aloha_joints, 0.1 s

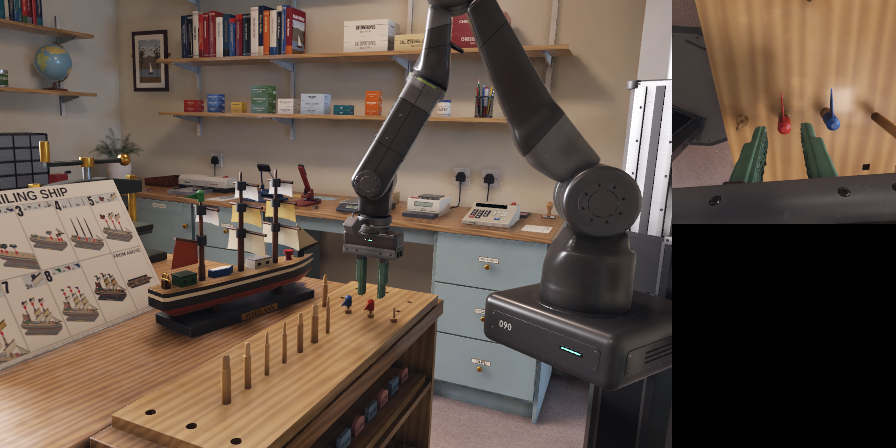R joints 46 42 109 0 28 -76, 280 -318 76, 0 0 -100, 50 -86 0, 31. Torso joints 488. Base. Camera 928 543 403, -54 -82 -18, -84 54 3
[0.795, 0.740, 1.907, -0.001, 0.491, -1.323, 0.28, 0.488, 0.000, 0.000, 0.000]

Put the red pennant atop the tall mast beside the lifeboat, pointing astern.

[0.796, 0.788, 1.906, -0.001, 0.445, -1.324, 0.28, 0.488, 0.000, 0.000, 0.000]
